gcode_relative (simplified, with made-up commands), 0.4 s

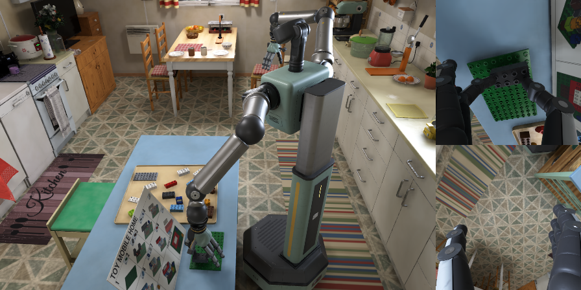R 528 -391 396, 0 0 -100, 0 100 0, 126, tips 0 -75 145, 23 74 147, 0 74 147, -23 74 147. L -106 729 65, 0 0 -100, 89 45 0, 40, tips 0 30 145, 23 -82 144, 0 -27 146, -23 -82 144. Base. Camera -769 1164 1112, 64 -52 -56, -65 -76 -3

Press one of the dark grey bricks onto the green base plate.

T1 G91 G1 X-0.3 Y-0.3 Z0.1
T2 G91 G1 X-2.3 Y-2.7 Z-4.5 A-0.9 B-0.7 C-0.8 S25.0
